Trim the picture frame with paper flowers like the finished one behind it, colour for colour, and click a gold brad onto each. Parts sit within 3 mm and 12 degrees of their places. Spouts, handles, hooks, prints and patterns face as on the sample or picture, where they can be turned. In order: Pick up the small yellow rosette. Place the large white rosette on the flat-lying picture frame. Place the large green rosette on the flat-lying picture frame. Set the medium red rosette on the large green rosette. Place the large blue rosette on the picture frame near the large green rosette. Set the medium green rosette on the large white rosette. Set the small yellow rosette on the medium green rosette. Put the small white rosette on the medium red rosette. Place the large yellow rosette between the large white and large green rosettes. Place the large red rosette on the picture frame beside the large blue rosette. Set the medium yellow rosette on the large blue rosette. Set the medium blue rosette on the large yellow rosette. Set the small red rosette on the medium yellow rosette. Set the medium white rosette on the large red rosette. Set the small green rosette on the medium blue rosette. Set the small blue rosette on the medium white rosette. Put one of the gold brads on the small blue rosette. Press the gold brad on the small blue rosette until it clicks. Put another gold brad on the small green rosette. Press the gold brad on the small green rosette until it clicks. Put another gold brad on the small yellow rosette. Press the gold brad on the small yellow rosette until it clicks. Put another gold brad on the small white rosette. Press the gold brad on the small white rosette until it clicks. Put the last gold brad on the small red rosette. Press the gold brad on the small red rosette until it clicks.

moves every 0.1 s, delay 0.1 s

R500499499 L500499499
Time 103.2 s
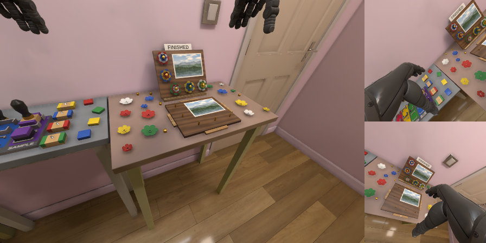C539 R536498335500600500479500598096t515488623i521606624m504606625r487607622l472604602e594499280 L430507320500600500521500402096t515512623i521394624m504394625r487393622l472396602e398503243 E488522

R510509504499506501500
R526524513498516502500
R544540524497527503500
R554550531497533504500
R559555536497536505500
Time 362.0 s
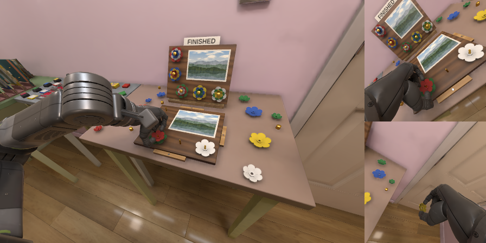C542 R592540292500600500553500585010t515530624i515566625m507544570r490541563l479540557e624529218 L475578320500600500455500411021t517480607i517431608m506457573r491460565l478461559e388555295 E520526

L499493499t499504500m500500501r500500501e500495500
L504489501500501500500l500500501e505493504
L513486503500503500500t499504504i499494503
L525486507500505500500t499503503
L537491510500508500500
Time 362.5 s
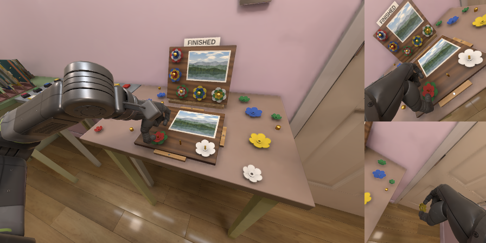C542 R592540292500600500553500585010t515530624i515566625m507544570r490541563l479540557e624529218 L480573322500600500452500412032t515486610i516420610m506457574r491460566l478461560e394553300 E520526

L546496513500510500500t500501500
L550498514500511500500
L551498514500511499500
L551498514501511499500e543498519
L551499515501511499500e543497516
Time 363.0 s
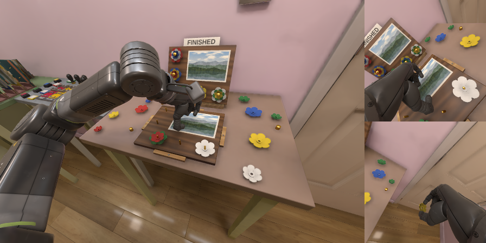C542 R592540292500600500553500585010t515530624i515566625m507544570r490541563l479540557e623529218 L505572329500600499436499423034t515487610i515420611m506457574r491460566l478461560e415552312 E520526

L552499515501511500500
L551499515501511500500
L552499515501512499500
L551499515500512499500
L551499515500511499500
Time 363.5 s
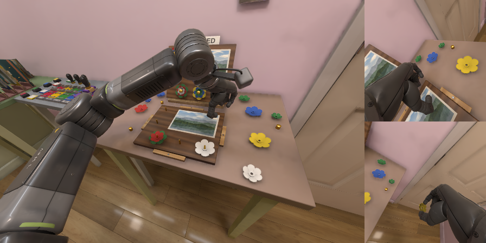C542 R592540292500600500553500585010t515530624i515566625m507544570r490541563l479540557e623528218 L532572336499600500421499438034t515487610i515420611m506457574r491460566l478461560e439551316 E520526

L550500515501511499500
L548502515501510499500e546497496
L541505513501509499500
L531509510501507499500
L520512506500505499500
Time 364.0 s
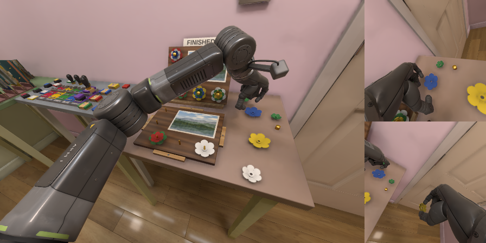C542 R592540292500600500553500585010t515530624i515566625m507544570r490541563l479540557e623529218 L555575343499600500412499452034t515487610i515420611m506457574r490460566l478461560e461551315 E520526

L509511503
L502506501
L499502500
hold
hold
hold
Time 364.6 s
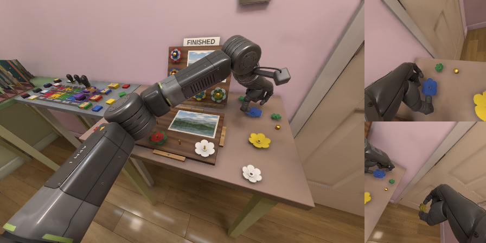C542 R592540292500600500553500585010t515530624i515566625m507544570r490541563l479540557e623529218 L558578344500600500411500454034t515487610i515420611m506457574r491460566l478461560e464553314 E520526

hold
hold
L497499499
hold
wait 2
L499505500
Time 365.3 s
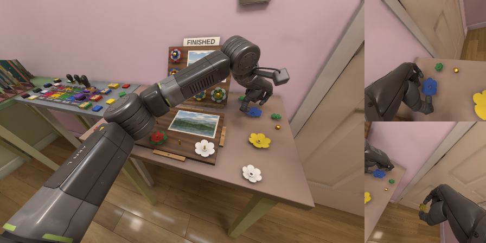C542 R592540292500600500553500585010t515530624i515566625m507544570r490541563l479540557e623529218 L558578344500600500411500454034t515487610i515420611m506457574r490460566l478461560e463553314 E520526

L499510499
L499511499
L499507500t501497497i501503497
L498504500t501495497i501505497
L498502499t501495497
